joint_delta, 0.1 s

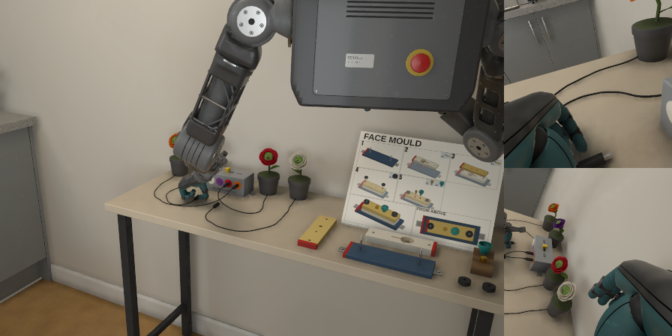R joints 28 17 -44 132 24 -101 25, 391 -1 383, 0 0 -100, 81 59 0, 96, tips 15 -12 123, 21 106 124, 4 106 125, -13 107 122. L joints 4 25 -8 67 -14 -48 101, 516 488 1, 33 -10 -94, -26 -97 1, 11, tips 18 -28 107, 17 -65 108, 7 -43 74, -10 -40 66. Torso joints 548. Camera -984 142 661, 94 10 -33, 11 -99 2

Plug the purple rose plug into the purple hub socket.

L508493498476489515507500t500501500i500500500m500500500r500500500
